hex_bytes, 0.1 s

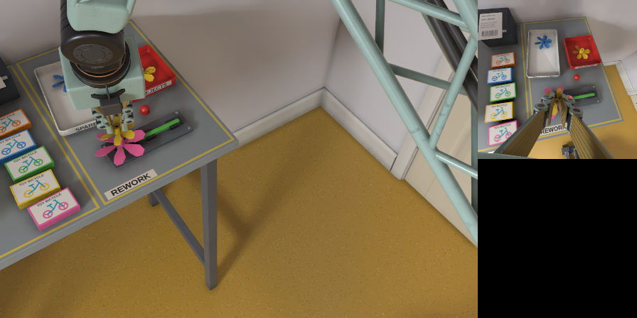R -218 772 685, -10 94 33, 96 0 29, 14. Camera 871, 3 79 61, 100 -3 0

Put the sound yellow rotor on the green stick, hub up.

7F8800819800800800F08
